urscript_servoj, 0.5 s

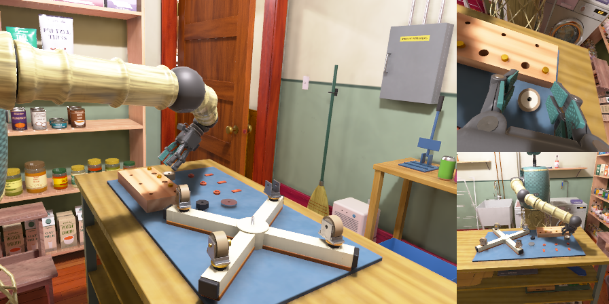R joints 86 -6 70 51 -44 -99 -126, 702 233 83, -71 0 -71, 0 100 0, 65. Torso joints 742. Base. Camera 205 -921 449, 54 81 -25, 84 -54 5
servoj([1.5065, -0.1077, 1.2270, 0.8954, -0.7653, -1.7354, -2.2035])
rq_move(107)
set_torso([0.742])
set_base([0.000, 0.000, 0.0000])

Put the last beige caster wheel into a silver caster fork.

servoj([1.4932, -0.1244, 1.2202, 0.8669, -0.7653, -1.7411, -2.2165])
set_base([0.000, 0.000, 0.0002])
